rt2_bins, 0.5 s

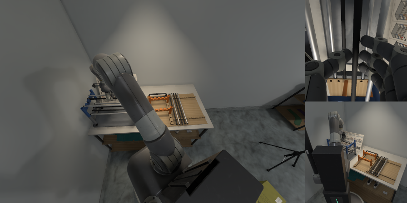R 693 65 264, 0 0 -100, 85 -53 0, 13, tips 0 -20 175, 30 16 178, 0 16 178, -30 16 178. Base. Head -35 50. Camera 3 113 920, 52 -36 -77, -57 -82 0

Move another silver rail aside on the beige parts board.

0 115 102 173 128 127 133 228 128 127 128 128 129 128 128 129 128 128 130 128 128 128 128 128 128
